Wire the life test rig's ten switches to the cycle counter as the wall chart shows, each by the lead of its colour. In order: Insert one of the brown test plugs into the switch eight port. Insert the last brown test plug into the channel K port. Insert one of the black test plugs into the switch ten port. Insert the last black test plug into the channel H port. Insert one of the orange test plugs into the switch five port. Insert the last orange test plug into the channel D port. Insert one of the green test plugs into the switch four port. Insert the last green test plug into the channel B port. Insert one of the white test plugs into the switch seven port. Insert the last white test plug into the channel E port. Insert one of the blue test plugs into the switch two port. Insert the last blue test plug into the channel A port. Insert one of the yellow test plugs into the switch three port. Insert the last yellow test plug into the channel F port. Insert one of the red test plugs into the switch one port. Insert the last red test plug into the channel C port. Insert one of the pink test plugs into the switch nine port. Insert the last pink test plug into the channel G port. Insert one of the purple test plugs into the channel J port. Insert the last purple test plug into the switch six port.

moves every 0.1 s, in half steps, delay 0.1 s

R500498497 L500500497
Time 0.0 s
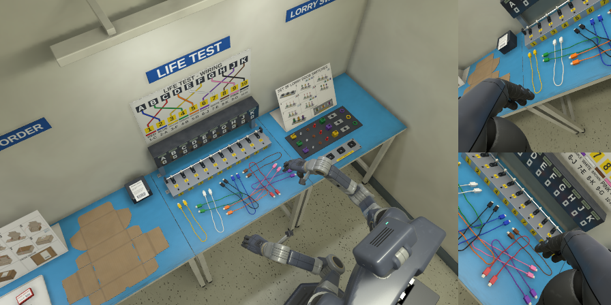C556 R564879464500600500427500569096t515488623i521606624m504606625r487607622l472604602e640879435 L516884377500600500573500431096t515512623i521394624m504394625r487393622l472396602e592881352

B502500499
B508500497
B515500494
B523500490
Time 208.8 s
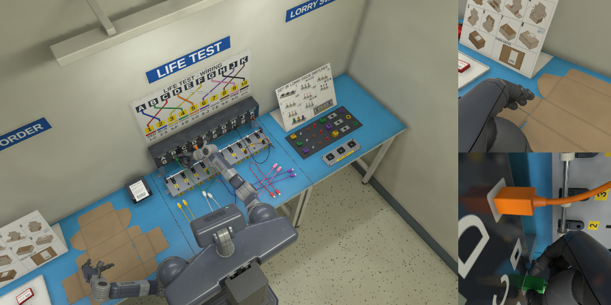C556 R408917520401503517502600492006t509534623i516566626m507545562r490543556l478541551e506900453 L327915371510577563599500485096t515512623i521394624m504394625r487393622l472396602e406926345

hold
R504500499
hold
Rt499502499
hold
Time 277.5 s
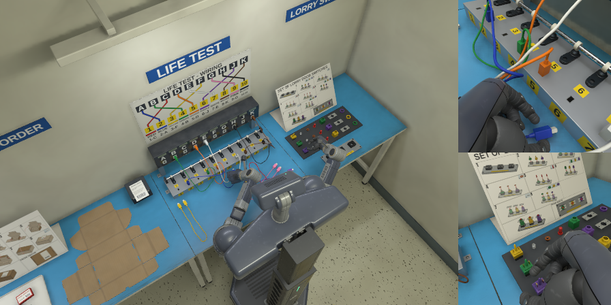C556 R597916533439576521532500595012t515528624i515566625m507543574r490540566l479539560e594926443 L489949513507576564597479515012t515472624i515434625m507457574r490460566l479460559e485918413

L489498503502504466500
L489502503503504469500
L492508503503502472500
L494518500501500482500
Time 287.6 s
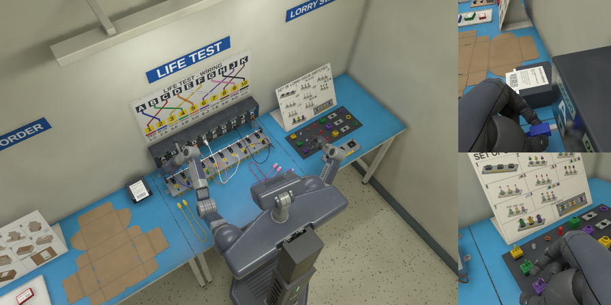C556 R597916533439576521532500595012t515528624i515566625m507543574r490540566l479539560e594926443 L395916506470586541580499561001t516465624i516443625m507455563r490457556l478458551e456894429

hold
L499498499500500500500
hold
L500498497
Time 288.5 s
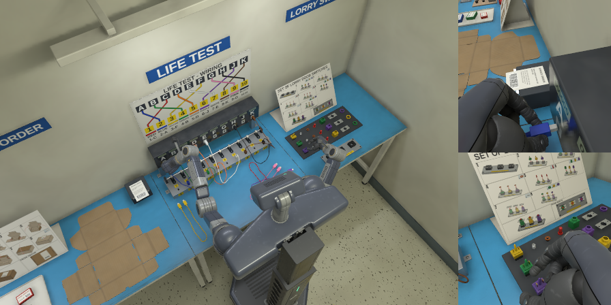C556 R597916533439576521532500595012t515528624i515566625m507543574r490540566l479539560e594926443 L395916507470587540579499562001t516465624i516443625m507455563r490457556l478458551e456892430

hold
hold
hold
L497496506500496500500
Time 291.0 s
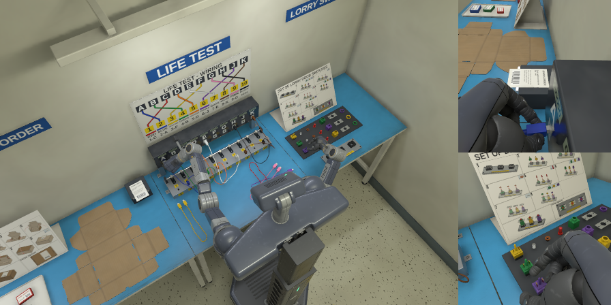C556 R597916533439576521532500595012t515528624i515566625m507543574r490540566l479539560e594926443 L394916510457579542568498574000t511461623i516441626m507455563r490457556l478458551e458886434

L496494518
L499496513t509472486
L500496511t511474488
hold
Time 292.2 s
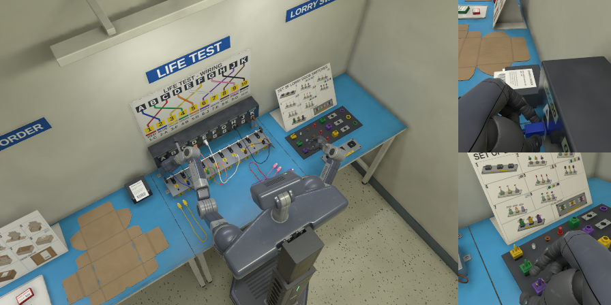C556 R597916533439576521533500595012t515528624i515566625m507543574r490540566l479539560e594926443 L393916511464579550579497561002t508462622i515436626m507455563r490457556l478458551e456894429

Lt505509502i500497500m500501504r500501503l500501503
L499500496t505507502i500500499m499501508r500502507l501502506
Lt503503501i500502500
Lt502501501m500499504r500500504l500500503
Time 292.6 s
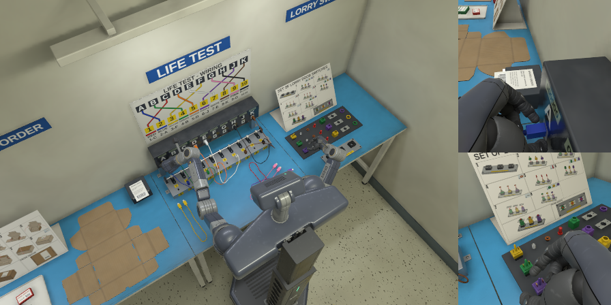C556 R597916533439576521532500595012t515528624i515566625m507543574r490540566l479539560e594926443 L393916511464579550579497561011t513471624i515433625m506457569r490459561l479460556e456894429

Li500501500m500500502r500500502l500500502
L501492493m500500502r500500502l500500502
L504482487t502501500m500500502
L512472476m500500502r500500502
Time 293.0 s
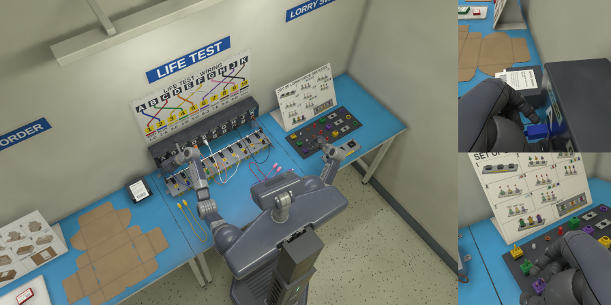C556 R597916533439576521532500595012t515528624i515566625m507543574r490540566l479539560e594926443 L393915510464579550579497561011t514472625i515434625m506457572r490459565l479461559e456895429

L521466462e494522480
L532468442
L544474420500502500500
L553488406500504503500
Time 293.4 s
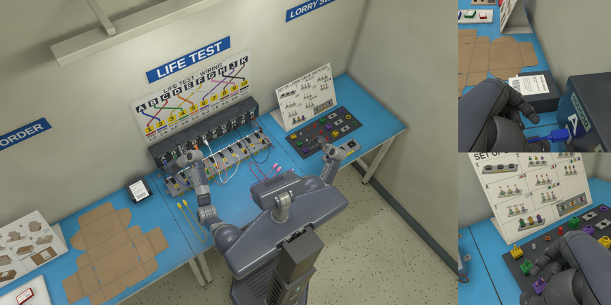C556 R597916533439576521532500595012t515528624i515566625m507543574r490540566l479539560e594926443 L399908500464579551579497561012t515472624i515434625m506457574r490459566l479461559e456901424

L557504405500504503500
L556526409499504501500
L550550415500506503500
L543572427500506503500
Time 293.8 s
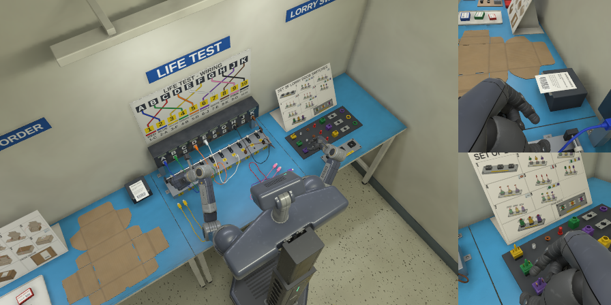C556 R597916533439576521532500595012t515528624i515566625m507543574r490540566l479539560e594926443 L411911480465578552582498558012t515472624i515434625m506457574r490459566l479461559e461916409

L538588442500506503500
L529596453500506503500
L525598460501506501500
L522592466
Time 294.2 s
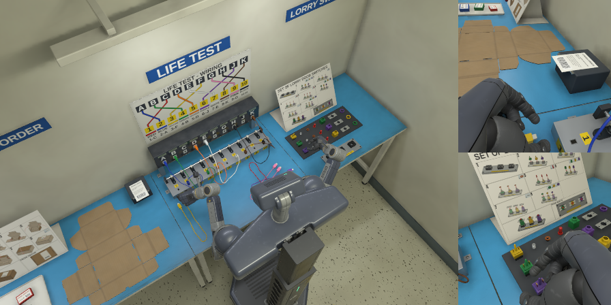C556 R597916533439576521532500595012t515528624i515566625m507543574r490540566l479539560e594926443 L419930468466577554584500554012t515472624i515434625m506457574r490459566l479461559e472927389

L517576474500502500500
L510558484
L503542491
L501526496
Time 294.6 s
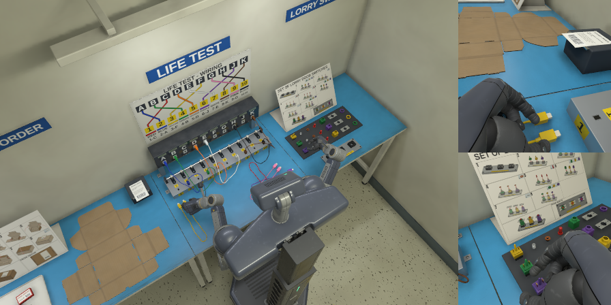C556 R597916533439576521532500595012t515528624i515566625m507543574r490540566l479539560e594926443 L422946463467577555585500552012t515472624i515434625m506457574r490459566l479461559e480930377

L500510497
hold
hold
L487504507500498500500
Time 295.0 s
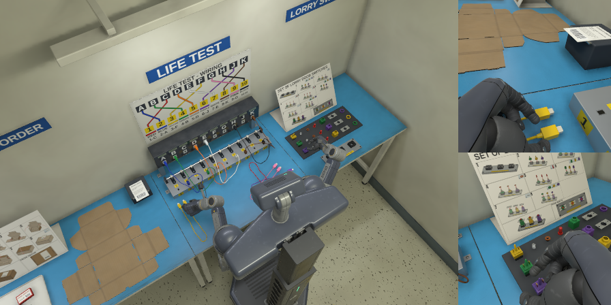C556 R597916533439576521532500595012t515528624i515566625m507543574r490540566l479539560e594926443 L422949463467577555585500552012t515472624i515434625m506457574r490459566l479461559e480930375

L475510514500496500500
L475516514
L482522510500498500500
L492524503
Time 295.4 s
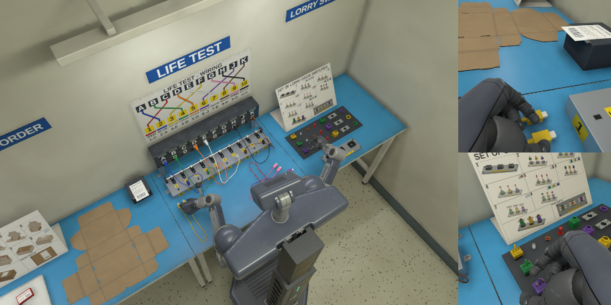C556 R597916533439576521532500595012t515528624i515566625m507543574r490540566l479539560e594926443 L418952466466577554584500554012t515472624i515434625m506457574r490459566l479461559e478930379

L499520499
L501516499
L501510499
L500506497
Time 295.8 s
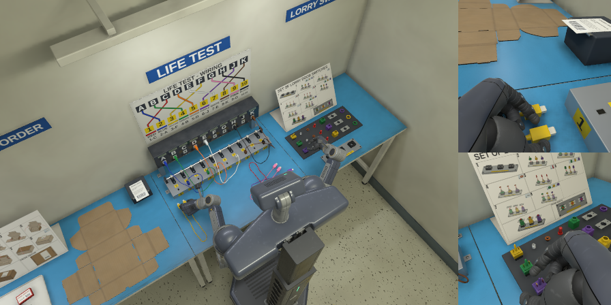C556 R597916533439576521532500595012t515528624i515566625m507543574r490540566l479539560e594926443 L417956467465577554584500554012t515472624i515434625m506457574r490459566l479461559e478930379

hold
hold
hold
Lt499495500i500505500
hold
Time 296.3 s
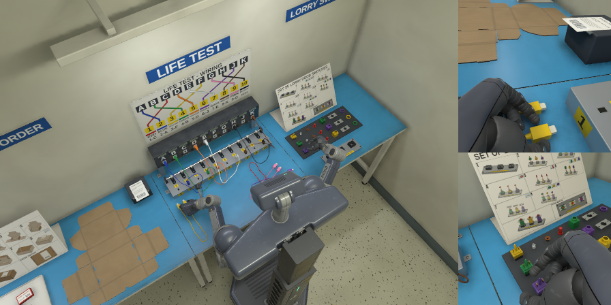C556 R597916533439576521532500595012t515528624i515566625m507543574r490540566l479539560e594926443 L417957467465577554584500554012t515472624i515434625m506457574r490459566l479461559e478930379

Li500505500
Lt500495500i501505500
Lt500497500i500501500
Lt500495498i501505498r500500499
Lt501490496i502510496m500500497r500500497l500500498
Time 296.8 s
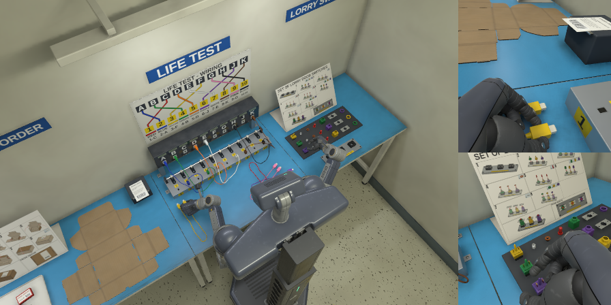C556 R597916533439576521532500595012t515528624i515566625m507543574r490540566l479539560e594926443 L417956467465577554584500554005t515468625i516439626m506457574r490459566l479461559e478930379

Lt501488496i502513496
Lt501493498i501507498m500500497r500500497l501500497
Lm500500497r500500497
Lm500500497r500500497l501499498
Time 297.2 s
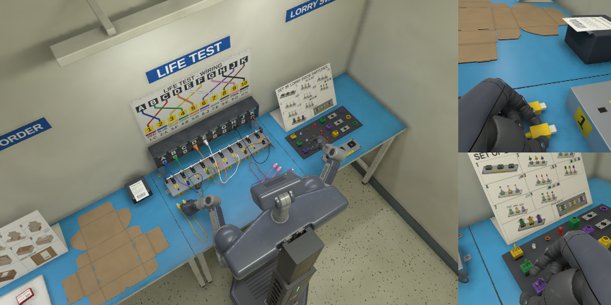C556 R597916533439576521532500595012t515528624i515566625m507543574r490540566l479539560e594926443 L417957467465577554584500554004t515467624i516440625m507457571r490459563l479461557e478930379

Lm500500497r500500497l500500498
hold
L500494497m500500497r500500497l500500498
L500482497
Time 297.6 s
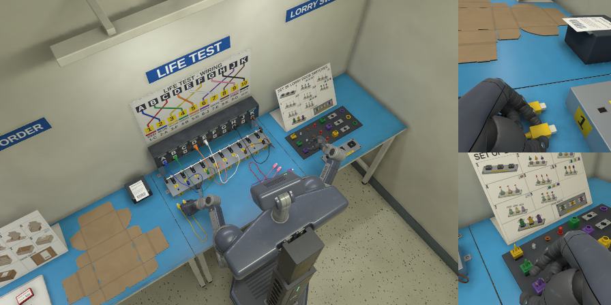C556 R597916533439576521532500595012t515528624i515566625m507543574r490540566l479539560e594926443 L417956467465577554584500554004t515467624i516440625m507456568r490460560l479460554e478930379

L501466499
L501450501499502501500m500499498r499499499l500499498
L504434504489508503500
L511420508475518506500
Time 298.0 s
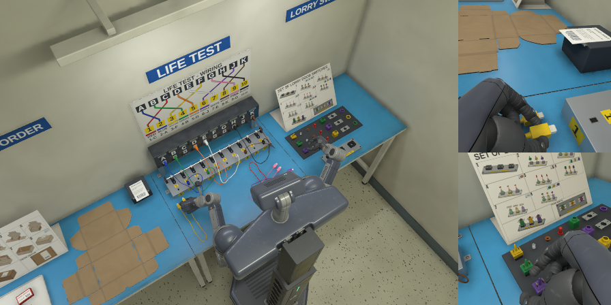C556 R597916533439576521532500595012t515528624i515566625m507543574r490540566l479539560e594926443 L418948467465577553585502553005t515467624i516440625m507456565r490459558l479459552e477930380

L520420517460528509500m500500499r500499499e466488543
L527432524456532510500t501491498i501508498l500499500
L530446529456530510500t501490497i501510497m500500499r500499499
L534460536455530509500t501493498i501507498r500499499l500499499
